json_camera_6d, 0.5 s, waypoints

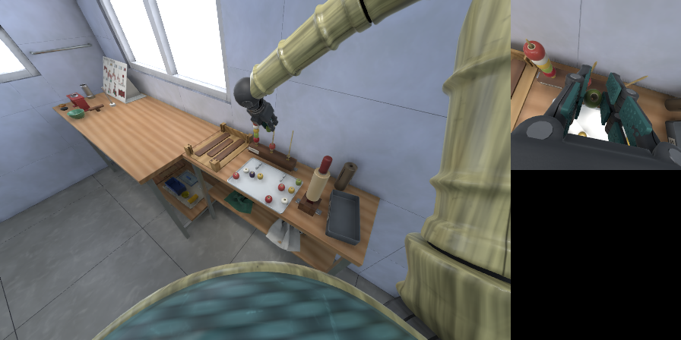R 64 -202 741, 39 17 91, 81 41 -42, 25. Head -6 46. Camera 642, 0 -70 -72
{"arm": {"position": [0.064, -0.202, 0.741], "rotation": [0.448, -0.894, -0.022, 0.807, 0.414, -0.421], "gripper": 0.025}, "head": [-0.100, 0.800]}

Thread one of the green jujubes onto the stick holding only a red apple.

{"arm": {"position": [0.100, -0.260, 0.765], "rotation": [0.446, -0.895, -0.028, 0.807, 0.415, -0.419], "gripper": 0.021}, "head": [-0.100, 0.800]}
